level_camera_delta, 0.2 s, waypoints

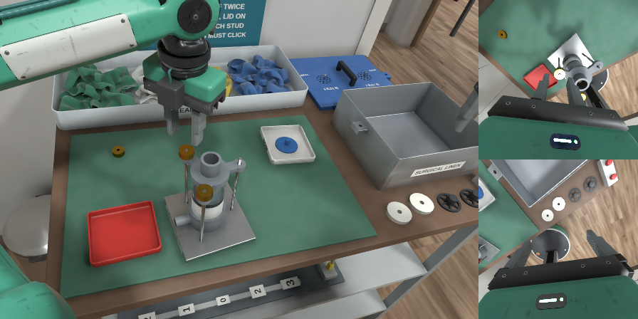R 471 331 436, 0 100 0, 99 0 -13, 110. L -44 381 420, 1 100 0, 89 -1 -45, 35. Base. Camera 591, 8 72 69, 99 -12 0

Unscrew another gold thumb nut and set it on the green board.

R499500500500500500500 L503500497500507500500 B500500500
